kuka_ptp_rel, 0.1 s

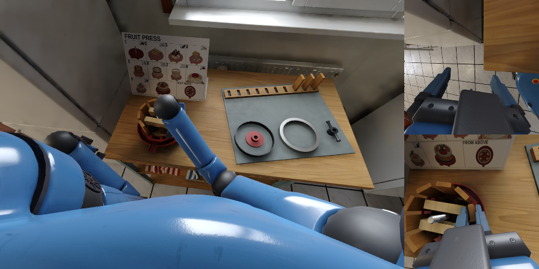R joints -51 27 103 -20 -103 29, 489 175 127, 53 12 -84, 22 -97 0, 21. L joints 55 -3 137 0 -110 -70, 287 512 68, 23 33 -92, -21 -90 -38, 94. Torso joints 559. Base. Camera 94 8 686, 47 6 -88, 12 -99 0

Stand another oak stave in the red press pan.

R: PTP_REL {A1 0.00, A2 0.36, A3 0.20, A4 -0.05, A5 -0.53, A6 -0.20}
R: GRIP(25.6)
